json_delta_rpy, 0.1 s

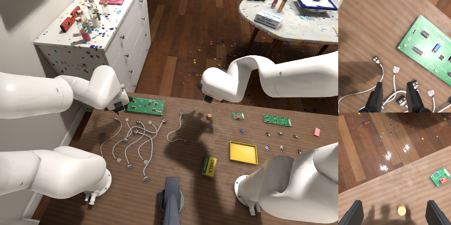R 459 -184 149, 44 -24 -87, -48 -87 0, 89. L 377 266 120, 16 5 -99, 50 -87 4, 36. Camera -89 4 796, 56 3 -83, 6 -100 0

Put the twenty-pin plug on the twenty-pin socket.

{"right": {"position": {"x": 3.5, "y": -11.0, "z": 2.9}}, "left": {"position": {"x": -7.2, "y": -7.5, "z": -4.9}, "rotation": {"roll": 0.5, "pitch": 0.1, "yaw": 3.8}}}
